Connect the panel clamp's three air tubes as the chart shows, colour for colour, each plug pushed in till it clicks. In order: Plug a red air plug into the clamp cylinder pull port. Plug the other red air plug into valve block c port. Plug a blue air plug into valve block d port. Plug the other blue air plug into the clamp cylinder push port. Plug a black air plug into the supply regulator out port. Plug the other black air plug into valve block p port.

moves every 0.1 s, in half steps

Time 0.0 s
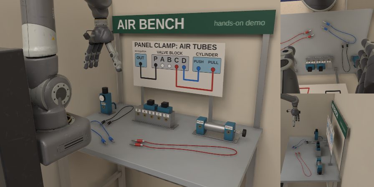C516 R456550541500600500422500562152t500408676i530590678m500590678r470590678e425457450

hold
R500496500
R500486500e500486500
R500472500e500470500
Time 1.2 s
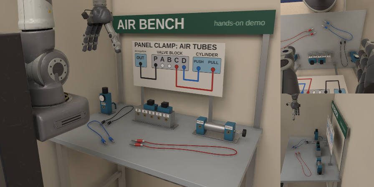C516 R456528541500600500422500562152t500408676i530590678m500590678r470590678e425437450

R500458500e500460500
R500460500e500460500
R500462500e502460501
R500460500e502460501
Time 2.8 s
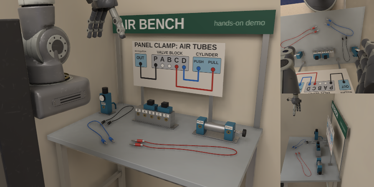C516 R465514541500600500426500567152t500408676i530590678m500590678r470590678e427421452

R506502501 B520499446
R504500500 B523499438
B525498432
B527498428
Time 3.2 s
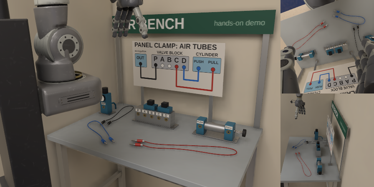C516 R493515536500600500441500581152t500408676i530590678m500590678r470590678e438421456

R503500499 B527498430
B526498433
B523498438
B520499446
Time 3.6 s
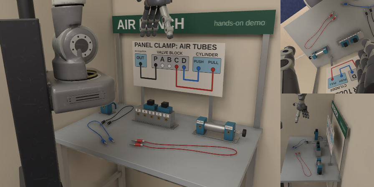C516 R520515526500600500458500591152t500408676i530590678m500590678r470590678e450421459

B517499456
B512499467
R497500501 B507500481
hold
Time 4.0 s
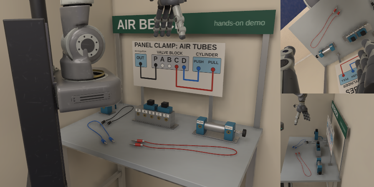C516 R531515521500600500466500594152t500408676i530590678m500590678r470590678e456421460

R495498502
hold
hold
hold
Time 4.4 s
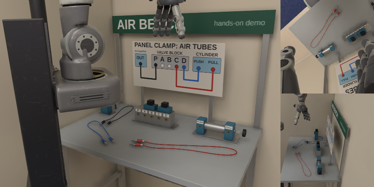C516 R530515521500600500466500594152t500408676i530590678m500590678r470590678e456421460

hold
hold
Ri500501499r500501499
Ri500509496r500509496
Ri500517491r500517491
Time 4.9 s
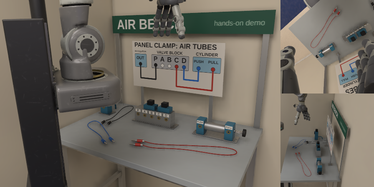C516 R530515521500600500466500594152t500408676i530592677m500590678r470592677e456421460

Ri500523487r500523487
Ri500519488r500519488
Ri500515489r500515489
Ri500510492r500510492
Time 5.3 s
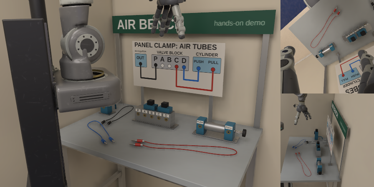C516 R530515521500600500466500594152t500407676i530615664m500590678r470615664e456421460

Ri500507495r500507495
Ri500503498r500503498
R498502499500498500500t500507500i500504497m500494500r500504497
R494508499497492501500t500512500m500488500
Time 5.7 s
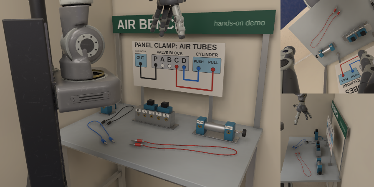C516 R530515521500600500465500594152t500409676i530622659m500589678r470622659e456421460

R487518498497484501500t500511500m500489500
R481530498495474502500t500510499m500490499
R475538497493466501500t500508499m500490499
R469546496491458500500t500507500m500489500
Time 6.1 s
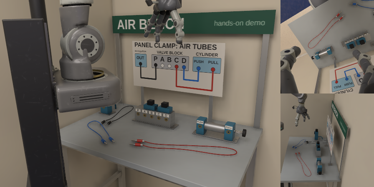C516 R526521520499600496448503586128t500422676i530625657m500574678r470625657e457421460

R464552496489454499500t500506500m500488500
R464554496489452499500t500507500m500487500
R463554498491452500500t500507500m500488500
R463558498494452499500t500508499m500488500
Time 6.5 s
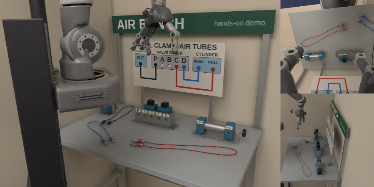C516 R518533519503599488421509561105t500430676i530625657m500559678r470625657e457421461

R464562500494454499500t500508499m500488500
R464566505496454500500t500509500m500488496
R467568508500452500500t500509500m500488490
R469570509501452503500t500510500m500487484
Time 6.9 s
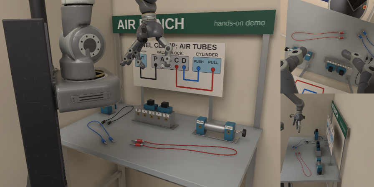C516 R511548520508599487404511528081t500439676i530625657m500543674r470625657e459421464

R469574514503454504500t500510500m500488486
R472578517504454506500t500510500m500489492
R473578518503454508500t500511494m500496497
R475576519505456509500t500512489m500496499
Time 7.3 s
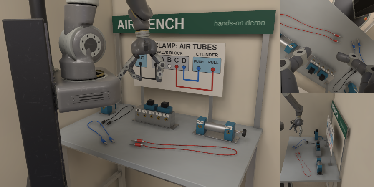C516 R504565524507599490401506492056t500450675i530625657m500530661r470625657e468423471

R477576520505456509500t500512485m500497500
R480576519502454510500t500513487m500497500
R483572516502454510500t500510491
R486570515503454508500t500507496
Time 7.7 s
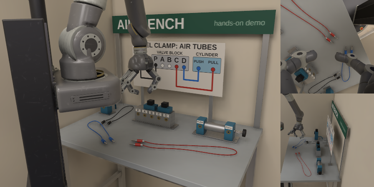C516 R499582528503600493409499457037t500466659i530625657m500527660r470625657e482429483

R488566512501452507500t500499503i500500501m500497499r500500501
R491564509499452506500t500499504i500496504m500490496r500496504
R494562508499452506500t500499500i500500501m500500499r500500501
R494560508499452506500t500504498m500503501
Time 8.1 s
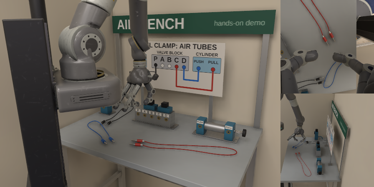C516 R497597530499600493432494427031t500467660i530623658m500522658r470623658e494439493

R496558505498450504500
R498556504498450504500
R500554504498450504500
R501556503498452504500
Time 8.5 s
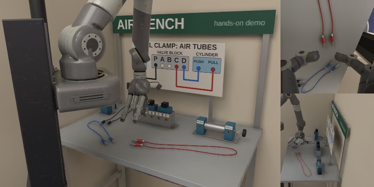C516 R496610531499600490465490407033t500470658i530623658m500527660r470623658e501449503

R501558503496452503500
R499558502496450503500
R498558504497454501500
R501552503497462501500e491542551
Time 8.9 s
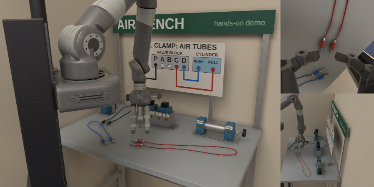C516 R496623532501599487502487401033t500471658i530623658m500527660r470623658e505460513

R501544503498470499500e488536543
R499536502498482499500e490530533
R500526500500490500500e493522523
R500512500
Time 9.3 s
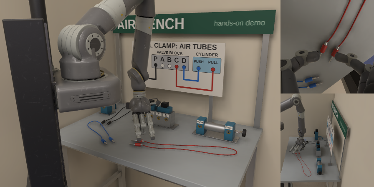C516 R497632532502599486519486403033t500471658i530623658m500527660r470623658e504467521

hold
hold
hold
R501516498t500505500m500495500
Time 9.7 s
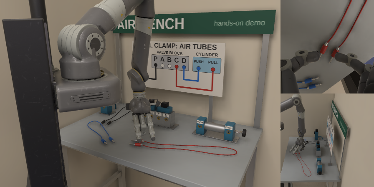C516 R496632532503599486519486403033t500471658i530623658m500527660r470623658e503467521

R500532496500498500500
R499538497m500495500
R500536500t500503500m500495500
R501532498t500503500m500495500
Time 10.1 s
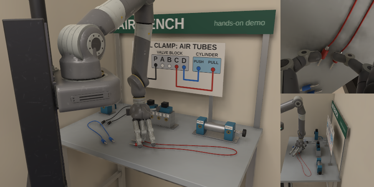C516 R496640532503599486520486403023t500475658i530623658m500521660r470623658e502474527

R500526500m500495500
R502514501t500504499m500495500
Rm500495500
Rt500503501m500495500
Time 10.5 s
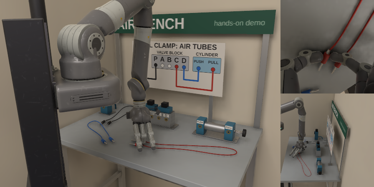C516 R497643532503599487520487403013t500479657i530623658m500516660r470623658e501477529

Rt500501500m500496498
Rt500506497i500498502m500487492r500498502
R499502497t500512493i500494505m500478485r500494505
R499494497t500514492i500491507m500478485r500491507
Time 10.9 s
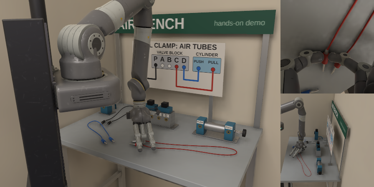C516 R497643532503599487520486403007t500481656i530621660m500511658r470621660e501477529

R499484497t500515492i500490507m500477486r500490507
R500476500i500493505r500493505
R500474500t500515492
R502484501i500501499m500477485r500501499
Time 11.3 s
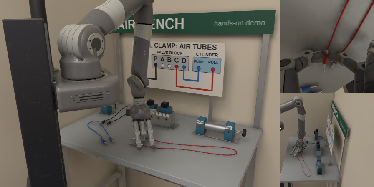C516 R497639532503599487520486403006t500482656i530606671m500511659r470606671e502473526

R500496500
hold
hold
R504486495501508498500
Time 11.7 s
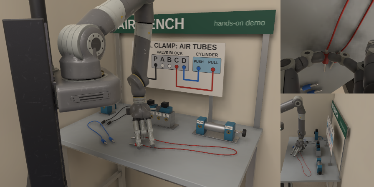C516 R497638532503599486520486403006t500482657i530603673m500511659r470603673e502472526

R511476492499516497500
R520476485496526498500
R529482481496534498500
R535486479497542496500
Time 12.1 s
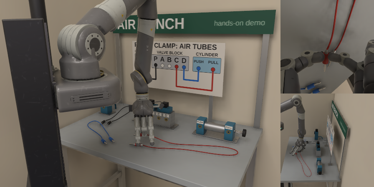C516 R501633529502599484501484401006t500482657i530603673m500511659r470603673e506468520

R536490475495548496500
R537492474495548497500
R539496475495548497500
R543498476494550499500
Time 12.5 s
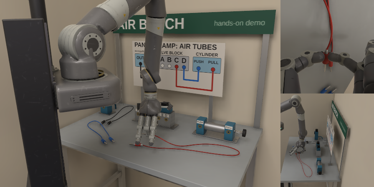C516 R509632523498598481464482409006t500482657i530603673m500511659r470603673e513468513

R544498479496548500500
R551496478496548500500
R557498479497548501500
R564498482498548504500
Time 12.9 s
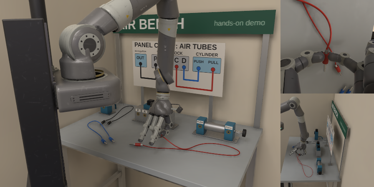C516 R520631519490597480433479429006t500482657i530603673m500511659r470603673e523470502

R571500486498548504500
R582502491501546503500e541520444
R589502495505542504500e541526442
R595502497505540504500e543532439
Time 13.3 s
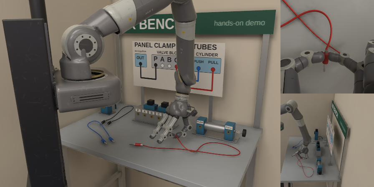C516 R538631517481597485413476457006t500482657i530603673m500511659r470603673e533474489

R597504496505540504500e540538441
R594504495505542509500e535542446
R588502494504542511500e533544451
R583502489502542510500
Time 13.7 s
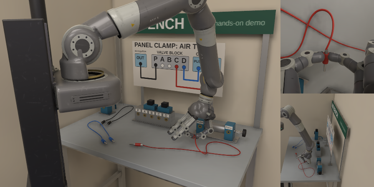C516 R558632516472596495405471486006t500482657i530603673m500511659r470603673e541484478

R576502486501544512500
R569502482502544514500
R564502482504542515500
R563502484504542515500
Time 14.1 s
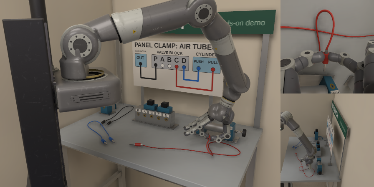C516 R574632513462592507410461517006t500482657i530603673m500511659r470603673e546495469

R563500489504542515500
R558500495505536512500
R548502501505528509500
R537502511502518505500
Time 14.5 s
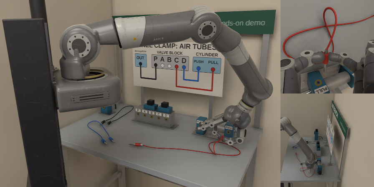C516 R586632512456587522422451540006t500482657i530603673m500511659r470603673e549507465

R525502517501510503500
R514500513
hold
R501498498501500498500
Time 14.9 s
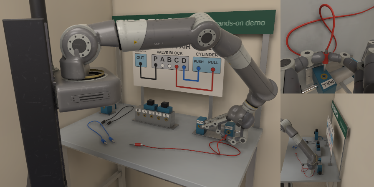C516 R590632515456587524425450543006t500482657i530603673m500511659r470603673e549512466

hold
R502500501
R507500512
R513500524
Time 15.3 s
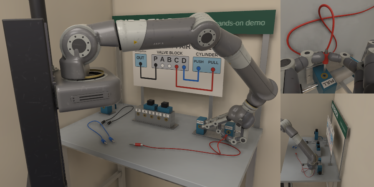C516 R591632516456587524425450543006t500482657i530603673m500511659r470603673e549512467

R513500524
R512502521
R513500520t500515491i500505497m500477486r500505497
R513498520
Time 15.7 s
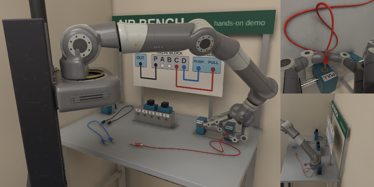C516 R594632521456587524425450543006t500482657i530603673m500511659r470603673e549517471

R513498520
R515498523503500499500
R515500520506504496500
R514498522512508493500
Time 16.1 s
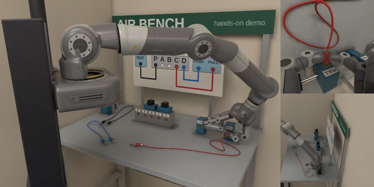C516 R596632523457587526425450543006t500482657i530608671m500512660r470608671e548520473

R515498523516508490500t500514491m500475483
R515498525513508491500
R512498521510504494500
hold
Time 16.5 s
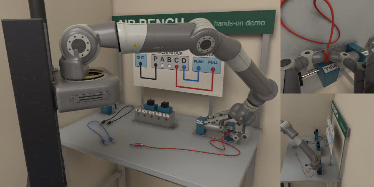C516 R597632526463586535425450543006t500482657i530608670m500512660r470608670e549516467

R508498511503500499500
hold
hold
R503498504t500511494m500481488
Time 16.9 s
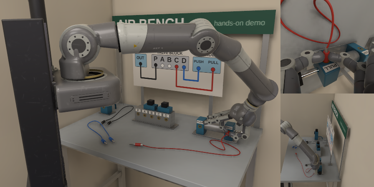C516 R597632526463586536425450543006t500482657i530608670m500512660r470608670e549517467

R500500500t500504498m500493497
R499500497500500500500t500499500m500501500
Rt500498500m500502500
R499502497t500496500m500503500
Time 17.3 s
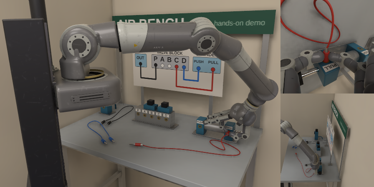C516 R597632526463586536425450543008t500481658i530608670m500513660r470608670e549516467

R496500494t500495500m500504500
R494492486t500489500i500508494m500514500r500508494
R489480477499496497500t500493500i500507495m500514500r500507495
R472472471496488494500t500496500i500513490m500509500r500513490
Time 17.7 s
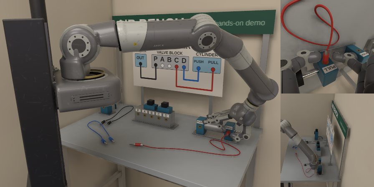C516 R596630523464586535424451542027t500473658i530611668m500524660r470611668e549511464

R450470469495478493500i500510492m500502500r500510492
R432474476493468488500i500509492r500509492
R421480484490460484500i500506495r500506495
R415484492490456484500
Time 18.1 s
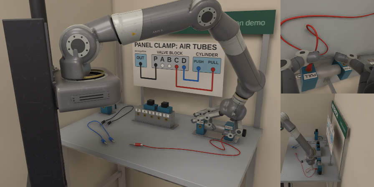C516 R582625517466591523412461525030t500472657i530622659m500526660r470622659e547493462

R412488497493456483500
R411492499494456484500i500501499r500501499e475438515
R412494497494454484500e475446515
R415494496496454485500e473448524
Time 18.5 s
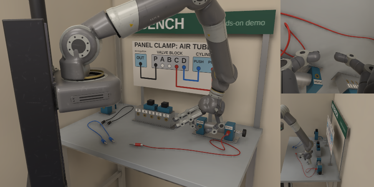C516 R563623516474596508404474494030t500472658i530624657m500526660r470624657e541478465

R414494498497454488500
R414498498499452488500
R415500496499452488500
R415500496500452491500
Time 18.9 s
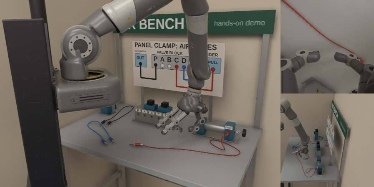C516 R544623515483598500410484459030t500472658i530625657m500526660r470625657e534468473

R414502503499452493500
R412504506498452495500
R411506510500452496500
R411508514500452496500
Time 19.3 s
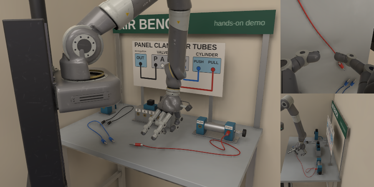C516 R525623516489599495431488429030t500472658i530625657m500526660r470625657e526462485

R409510518498452495500
R409512522498454495500
R411516523499456497500e440502591
R421520520499460497500e443510581
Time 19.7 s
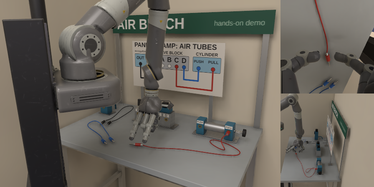C516 R504626520495599491460490409030t500472658i530625657m500526660r470625657e513461506

R439522515499468497500e437514578
R459524511498480499500e443516566
R477524506500490500500e457518552
R492514503500496500500e475512528
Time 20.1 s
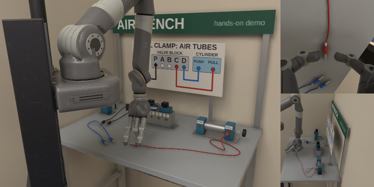C516 R495632523498599490477490403030t500472658i530625657m500526660r470625657e501465521

R500504500e492504507
Re500500500
Re500500500
Re500500500
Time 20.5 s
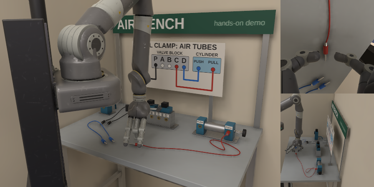C516 R495632523498599490477490403030t500472658i530625657m500526660r470625657e500465522

Re500500500
R500502500t500504500m500496500
R499514497500498500500t500505500m500495500
R500526496500496500500m500495500
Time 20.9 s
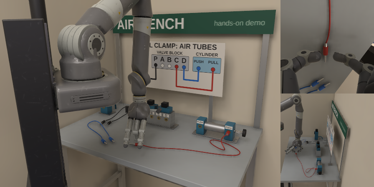C516 R494635522498599490478490403023t500475658i530625657m500522660r470625657e499466524

R499534497t500503500m500495500
R500536500t500503500m500495500
R500534500m500495500
R500528500t500503500m500495500
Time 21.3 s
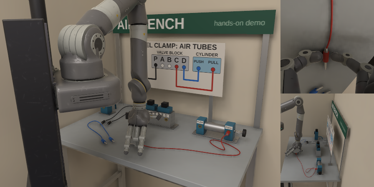C516 R494642522497599490479489403015t500478658i530625657m500517660r470625657e492474532

R500514500t500504500m500495500
Rm500495500
R501502498t500500501m500499500
Rt500504498i500497503m500491495r500497503
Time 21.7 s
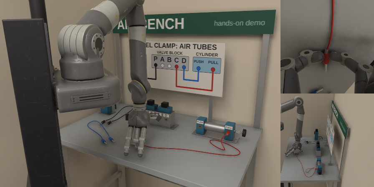C516 R494643523498599490479490403010t500481657i530625657m500514661r470625657e490476535

Rt500510494i500493506m500481488r500493506
Rt500514491i500493506m500475482r500493506
R501492498i500492506m500477484r500492506
R501482498t500515492i500492506m500475484r500492506
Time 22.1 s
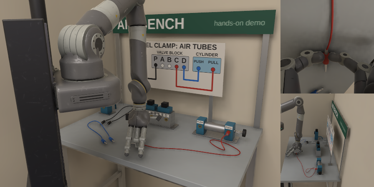C516 R495642522498599490479490403006t500482656i530616664m500512659r470616664e491475534

R498474499i500492506r500492506
R500474500i500492505r500492505
R498484499t500515492i500492505m500476484r500492505
Ri500492505r500492505
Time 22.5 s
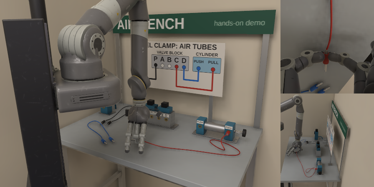C516 R494638522498599490479490403006t500482657i530607670m500511659r470607670e494470529

Ri500492505r500492505
hold
R502498501
R503486504498506499500
